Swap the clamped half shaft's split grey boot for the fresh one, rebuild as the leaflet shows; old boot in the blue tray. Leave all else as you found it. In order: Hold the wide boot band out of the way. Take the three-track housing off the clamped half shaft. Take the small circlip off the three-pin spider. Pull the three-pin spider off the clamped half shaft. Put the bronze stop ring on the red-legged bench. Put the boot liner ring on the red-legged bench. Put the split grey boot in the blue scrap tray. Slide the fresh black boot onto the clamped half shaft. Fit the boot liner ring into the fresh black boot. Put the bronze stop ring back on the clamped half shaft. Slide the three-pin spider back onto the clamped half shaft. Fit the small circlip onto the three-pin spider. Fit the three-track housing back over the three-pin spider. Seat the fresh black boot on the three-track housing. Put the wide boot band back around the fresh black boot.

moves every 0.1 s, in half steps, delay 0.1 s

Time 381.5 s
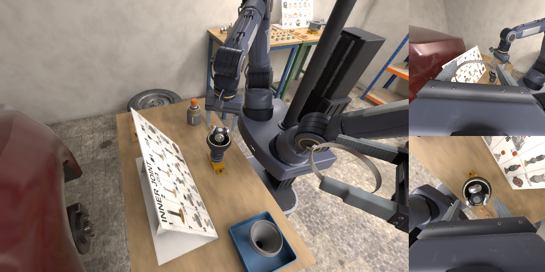C545 R517611365500600500402500521076e545532436 L548554288422517559560500580092e637548318

R501498502500464500500
R501498502498464501500
R501498502498464501500
R502498504500462500500
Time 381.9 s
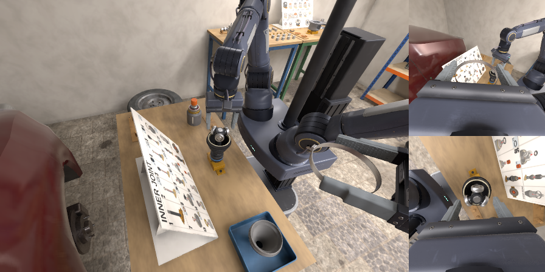C545 R517611365500600500400500491076e543532437 L548554288422517559560500580092e637548318

R499498503500464500500
R501500502500468500500e499500498
R501500502500476500500
R503498501500484500500
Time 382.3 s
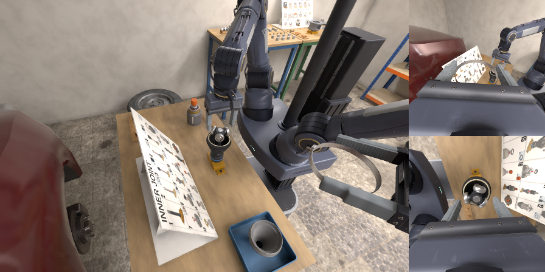C545 R516610365500600500405500468076e541532437 L548554288422517559560500580092e637548318

R501498502500492500500
hold
hold
hold
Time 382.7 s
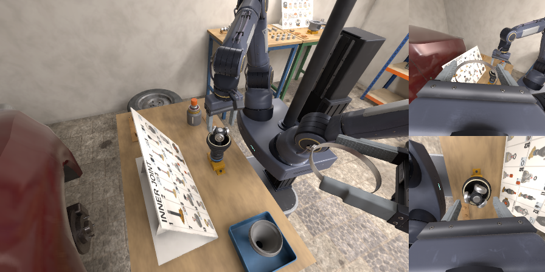C545 R517610365500600500409500459076e541532437 L548554288422517559560500580092e638547318

R502512504
R502526504
R502536504500502500500
R502534504
R499522503
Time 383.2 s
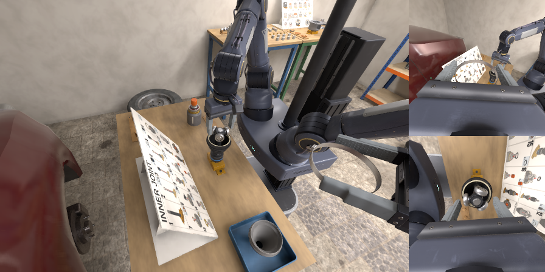C545 R517615366500600500409500459076e541533436 L548554288422517559560500580092e638547318

R496510502
R495504498
R495502498
R493500499
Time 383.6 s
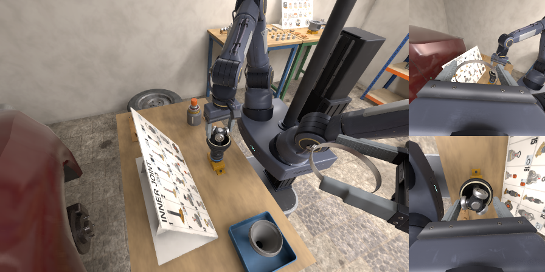C545 R516619365500600500409500460076e540534435 L548554288422518559560500580092e638547318

R496498500
R501494502
R506490504
R506476504
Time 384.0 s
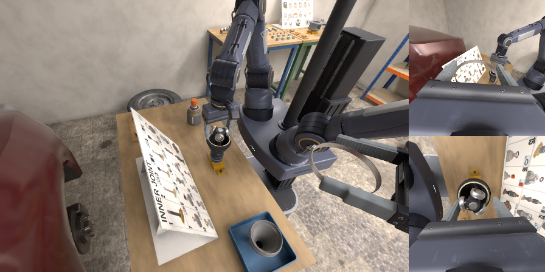C545 R515618365500600500409500460076e539534435 L548554288422518559560500580092e638547318

R504466505
R502464504
R501470502
R501482502
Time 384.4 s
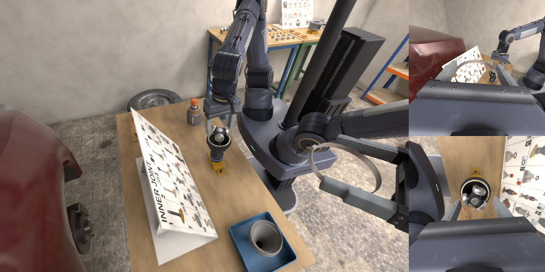C545 R516613365500600500409500460076e541533437 L548554288422517559560500580092e638547318

hold
hold
hold
R501500502500506500460
R504498503500514500460
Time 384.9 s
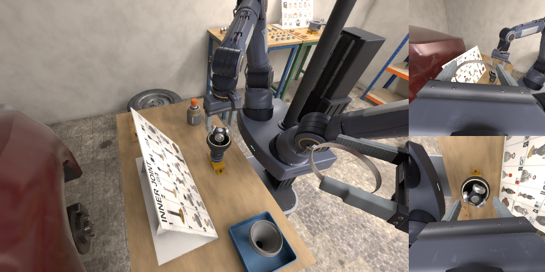C545 R516611365500600500408500460076e541533437 L548554288422517559560500580092e638547318

R504498503498524501460
R504498503498530501500
R504498503500534500460
R504498503500536500464
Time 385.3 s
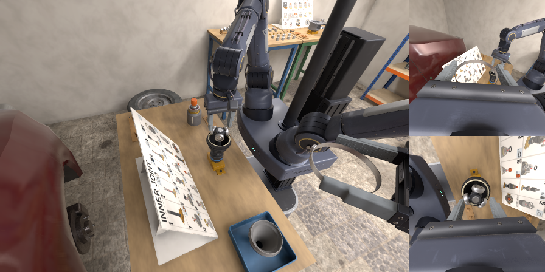C545 R516611365500600499403500474059e542532437 L548554288422517559560500580092e638547318

R503498505500538500500
R504498505500536500500
R504498503500536500500
R504500503500536500500
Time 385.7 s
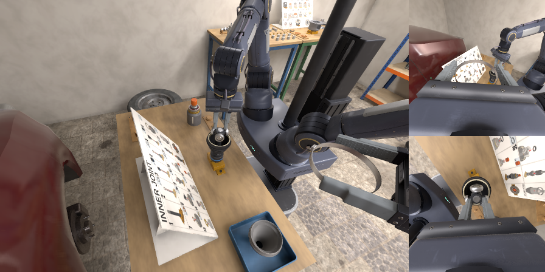C545 R517611366500600500400500503023e544532436 L548554288422517559560500580092e638547318

R504500503500538500500
R504498505500538500500
R504498505500536500500
R503498505500538500500
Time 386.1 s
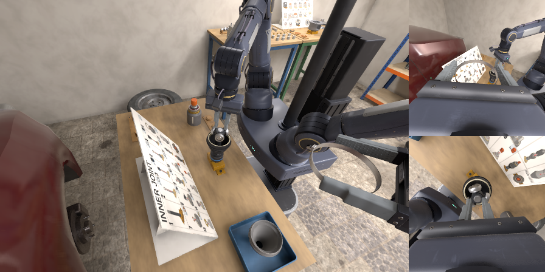C545 R517611366500600500404500530023e546531436 L548554288422517559560500580092e638547318

R504498503500538500500
R504498503500536500500
R504500503500536500500
R504500503500538500500
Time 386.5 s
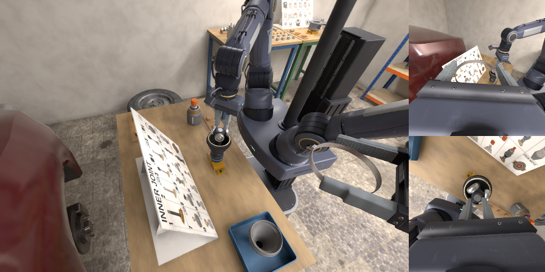C545 R518610366500600500414500551023e548531435 L548554288422517559560500580092e638547318

R504498503500538500500
R504498505500536500500
R504498505500536500500
R504500503498536501500
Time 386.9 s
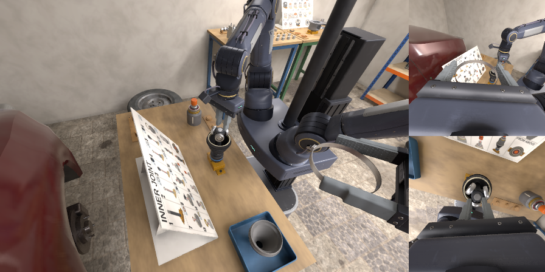C545 R518610366500600500431500572023e550530435 L548554288422517559560500580092e638547318

R504500503498536501500
R504498503500532500500e516498492
R502498504500524500500
R502498504500516500500
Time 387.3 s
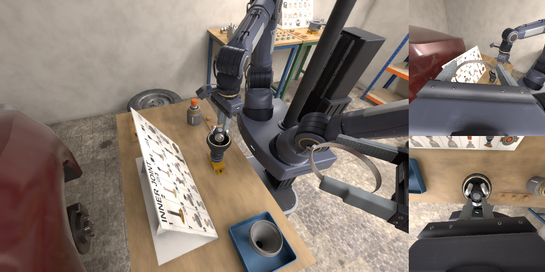C545 R519611366500600500451500587023e552530434 L548554288422518559560500580092e638547318

R502498504500508500500
hold
hold
R501510502
R501520502
